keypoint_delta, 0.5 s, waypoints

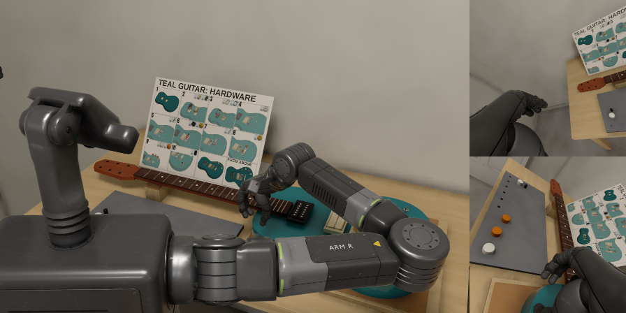R 34 712 914, 1 100 0, -66 0 75, 36, tips 14 22 124, 24 72 125, 6 72 125, -10 40 66, -21 38 59. L -527 357 920, 1 100 1, -1 1 -100, 96, tips 15 12 123, 21 -106 124, 4 -106 125, -13 -107 122, -28 -104 102. Base. Camera 817, -1 51 86, 100 2 0

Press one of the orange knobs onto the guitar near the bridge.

R340518487502501510496501492t500500500i500500500m500500500r500500500l500500500 L499501501 B500500500
